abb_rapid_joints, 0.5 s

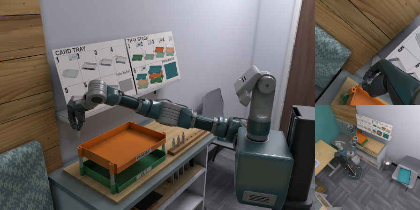R joints 99 -1 -60 42 32 -92 53, 759 -9 1062, 14 -7 -99, 91 -39 16, 7, tips 15 34 124, 21 55 125, 4 57 126, -13 50 122, -27 52 110. Torso joints 541. Base. Camera 172 913 1566, 23 -90 -36, -97 -25 0
MoveAbsJ [98.7,-0.7,-59.7,41.9,31.8,-91.5,53.4], vmax, fine, tool0;
g_MoveTo 7.1;
Set_thumb [15.4,33.9,123.8];
Set_index [21.0,54.6,125.3];
Set_middle [3.9,57.3,125.7];
Set_ring [-12.8,50.2,121.7];
Set_little [-27.1,52.2,109.5];
Set_torso [541.4];
Set_base [0.0,0.0,0.0];

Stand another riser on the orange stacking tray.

MoveAbsJ [96.4,0.3,-62.5,44.1,32.7,-89.9,56.4], vmax, fine, tool0;
g_MoveTo 0.0;
Set_thumb [15.8,43.3,120.8];
Set_index [20.4,49.2,123.4];
Set_middle [4.4,51.8,123.5];
Set_ring [-12.8,50.1,121.7];
Set_little [-27.2,52.2,109.5];
